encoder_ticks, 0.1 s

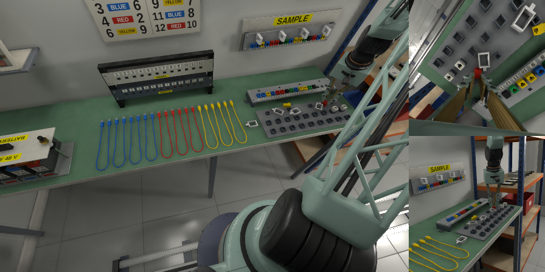R joints 46 44 109 -6 17 -166, 573 -580 891, 10 -15 -98, 81 59 -1, 15. Torso joints 163. Base. Camera 48 195 1579, 53 -12 -84, -22 -98 0
2573,2552,3290,1978,2238,156,15,163,0,0,2048

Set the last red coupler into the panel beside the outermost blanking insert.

2573,2546,3292,1982,2240,153,0,163,0,0,2048
